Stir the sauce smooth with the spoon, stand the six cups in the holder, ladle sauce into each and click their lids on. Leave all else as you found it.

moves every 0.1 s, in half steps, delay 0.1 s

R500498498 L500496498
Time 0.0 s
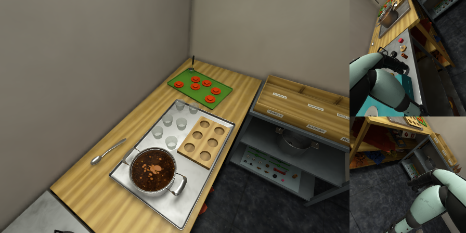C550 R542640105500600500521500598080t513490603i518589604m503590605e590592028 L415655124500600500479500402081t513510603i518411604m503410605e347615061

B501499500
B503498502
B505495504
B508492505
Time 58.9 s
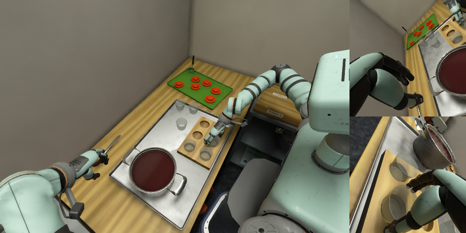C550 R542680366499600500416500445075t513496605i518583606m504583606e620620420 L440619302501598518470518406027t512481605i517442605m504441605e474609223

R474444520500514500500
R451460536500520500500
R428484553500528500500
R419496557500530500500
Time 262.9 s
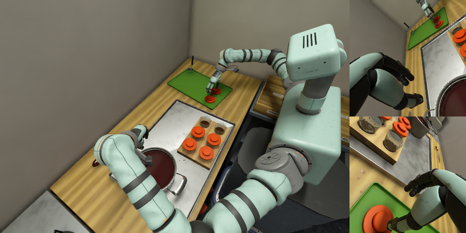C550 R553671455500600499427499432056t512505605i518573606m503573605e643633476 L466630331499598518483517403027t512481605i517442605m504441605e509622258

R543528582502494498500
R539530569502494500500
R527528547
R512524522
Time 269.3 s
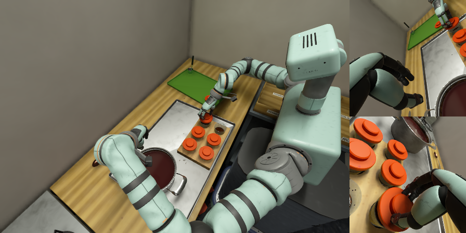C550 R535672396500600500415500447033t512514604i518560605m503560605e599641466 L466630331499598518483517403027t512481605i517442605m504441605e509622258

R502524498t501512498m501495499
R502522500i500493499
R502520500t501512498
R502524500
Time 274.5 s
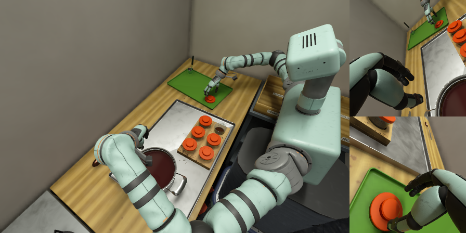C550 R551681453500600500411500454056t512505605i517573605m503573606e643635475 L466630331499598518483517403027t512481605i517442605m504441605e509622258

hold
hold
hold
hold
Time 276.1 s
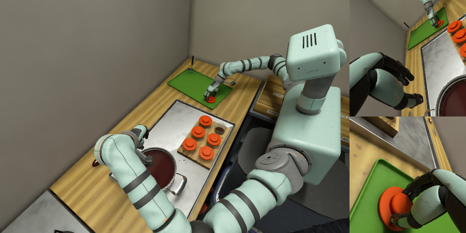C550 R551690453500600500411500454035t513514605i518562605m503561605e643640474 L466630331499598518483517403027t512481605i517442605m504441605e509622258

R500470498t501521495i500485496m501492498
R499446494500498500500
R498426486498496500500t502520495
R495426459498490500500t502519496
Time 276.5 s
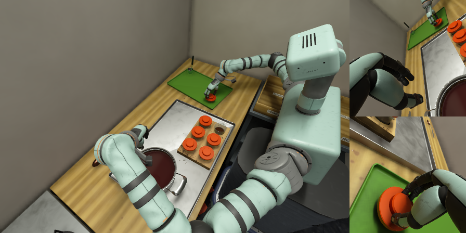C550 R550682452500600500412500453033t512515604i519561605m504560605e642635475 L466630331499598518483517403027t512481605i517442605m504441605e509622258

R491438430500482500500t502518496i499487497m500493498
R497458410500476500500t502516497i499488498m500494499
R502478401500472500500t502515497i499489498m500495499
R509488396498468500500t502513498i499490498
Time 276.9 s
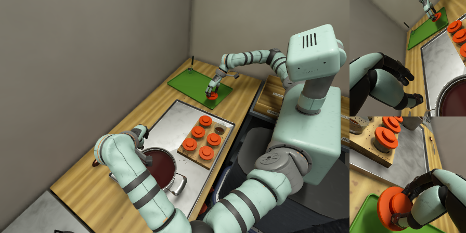C550 R549670436500600500420500440033t513514604i518561606m504560605e633633476 L466630331499598518483517403027t512481605i517442605m504441605e509622258

R513492397498468500500t501511498i499492498m500496499
R513496397498470500500t501509499i499493498m500497499
R513496397500468502500t500508499i499494499
R513494397498468502500
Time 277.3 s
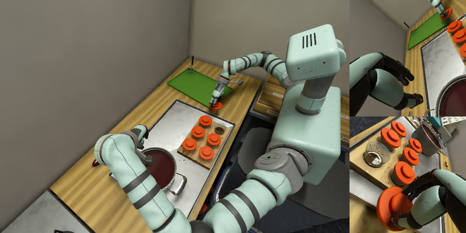C550 R551670413500600500436500423034t513514605i518561605m504560605e620637474 L466630331499598518483517403027t512481605i517442605m504441605e509622258

R513494399498470500500t501512498i500492498
R512496407498472500500t501513498i500491498m500497499
R510496416500474500500
R508494439500480500500t501514498m500496499e448516473
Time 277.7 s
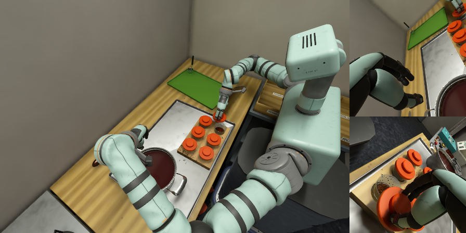C550 R553669391500600500455500410034t513514605i518560605m503560605e603639468 L466630331499598518483517403027t512481605i517442605m504441605e509622258

R506496463498488500500e471514481
R505496485e489508492
hold
R504498501
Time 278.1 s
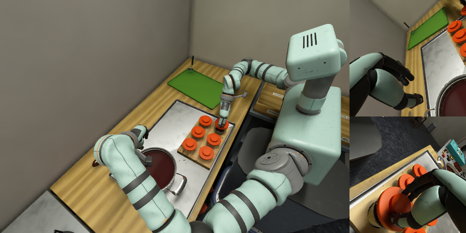C550 R554669384500600500462500407033t513514605i518560605m503560605e599641466 L466630331499598518483517403027t512481605i517442605m504441605e509622258

hold
R502500500t500513498
R500508500
R500518500
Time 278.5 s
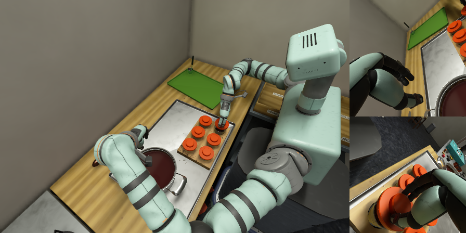C550 R553669384500600500462500407033t513514605i518560605m503560605e599642466 L466630331499598518483517403027t512481605i517442605m504441605e509622258

R502524500
R502524500t501512498
R502524500
R502522500
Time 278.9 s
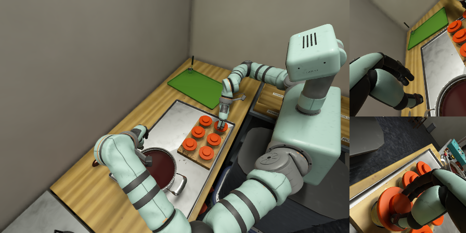C550 R553675384501600500462500407033t512514604i518560605m503560605e601646465 L466630331499598518483517403027t512481605i517442605m504441605e509622258

R502520500
R502524500t501515497i499491498
R502524502t502518497i500489498m500494499
R501522504t502522496i500488497m500494498
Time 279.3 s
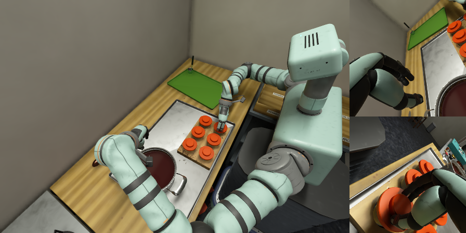C550 R553676383500600500462500407034t512512604i518559605m503558605e601647465 L467630331499598518483517403027t512481605i517442605m504441605e509622258

R501514504i500487497
R503506505t502523496
R504488503i499487497
R504472501t502521496i499487497
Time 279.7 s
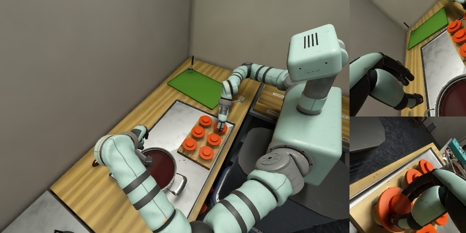C550 R553676384501600500462500407033t513514604i518560605m503559605e600646465 L466630331499598518483517403027t512481605i517442605m504441605e509622258

R504466501t501518496i499488497
R504472499t501516497i499490498m501494499
R504484499t501514498i499491498m501495499
Rt501513498
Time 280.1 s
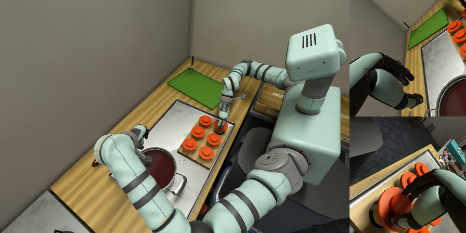C550 R553671384500600500462500407033t513514604i518560605m503559605e599642466 L466630331499598518483517403027t512481605i517442605m504441605e509622258

Rt501512498i500492498
Rt500511499m500496499
hold
Ri500493499
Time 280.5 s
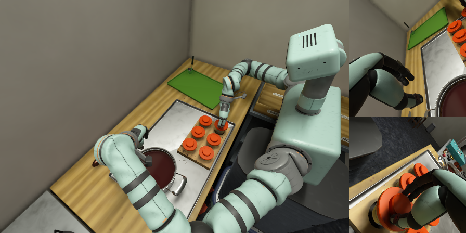C550 R553671384500600500462500407034t512513605i518560605m503559605e599642466 L466630331499598518483517403027t512481605i517442605m504441605e509622258

Rt501512498
R502502500
R502512498
R502520498t501510499
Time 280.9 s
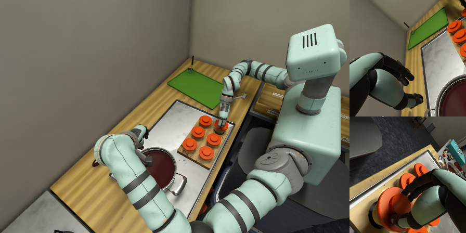C550 R553672384500600500462500407034t512513605i518560606m503559605e599643465 L466630331499598518483517403027t512481605i517442605m504441605e509622258

R502524500i499494499
R504516501t500505499i500497499m500498499
R504502501t500501500i501500500m500501500
R502496500t500499500i500501500
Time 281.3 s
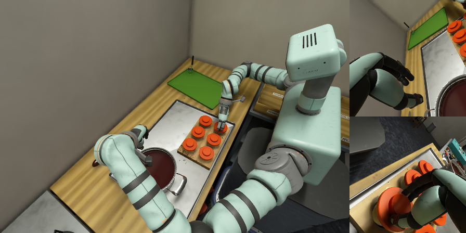C550 R553676384500600500462500407035t512512605i518560605m503559605e600646465 L466630331499598518483517403027t512481605i517442605m504441605e509622258

Rt500499500i500502500m500502500
R502496500t500498500i500502500m500502500
Rt500497500i500503500m500503500
Rt500493500i500510500m500510500
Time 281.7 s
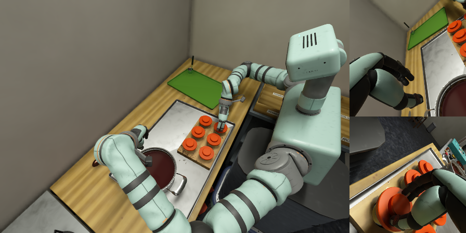C550 R553676384500600500462500407039t512511605i519562606m503562605e600645465 L466630331499598518483517403027t512481605i517442605m504441605e509622258

Rt500493500i499511500m500512500
Rt500496500
R504498501
hold
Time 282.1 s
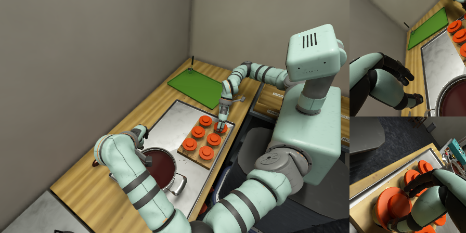C550 R553676384500600500462500407056t512504605i518573606m503573605e600645465 L466630331499598518483517403027t512481605i517442605m504441605e509622258

hold
R502488500 Lt500501500i500498500m500498500
R504474503t501501500 Lt500507500i500492500m500493500
R503452505e493474505 Lt500513500i500487500m500487500
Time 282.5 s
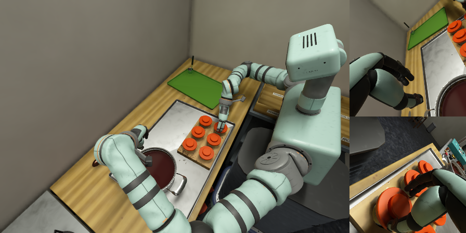C550 R553674384500600500462500407057t512504605i518574606m503574605e600643465 L466630331499598518483517403028t512481605i518440605m504440605e509622258

R505432507t500497500i500503500m500503500 Lt500517500i500484500m500484500
R509422522t500491500i500509500m500509500 Lt500518500i500483500m500482500
R510418538t500486499i500513499m500514500 Lt500518499i500483499m500482500
R511426544t500488499i500511499m500513500 Lt500513498i500488499m500487500
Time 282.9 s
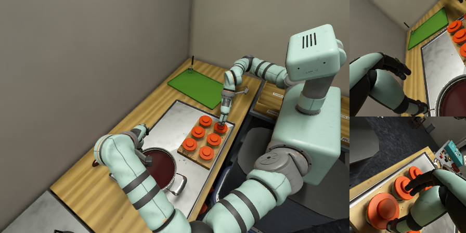C550 R554657389500600500462500407073t513496605i518582606m503582606e601632469 L466630331499598518483517403073t512503605i518418606m503418606e509622258

R511440542i500507499 Li500493498
R509458532
R507472519 Lm500499500
R505486509
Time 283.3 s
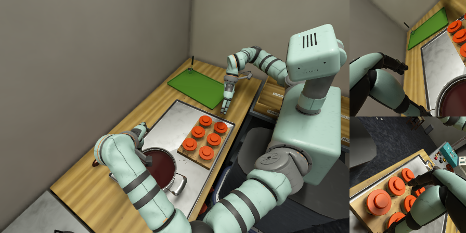C550 R556648395500600500462500407080t513490603i518588605m503590606e607625472 L466630331499598518483517403081t512510603i518414605m503411605e509622258

hold
hold
hold
hold
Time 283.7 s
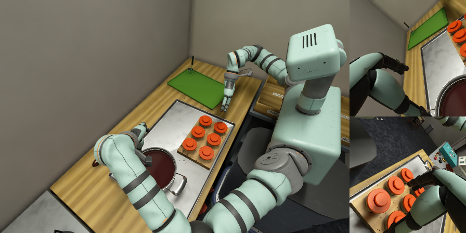C550 R556647396500600500462500407080t513490603i518588605m503590606e607624472 L466630331499598518483517403081t512510603i517414605m503411606e509622258

hold
hold
hold
hold
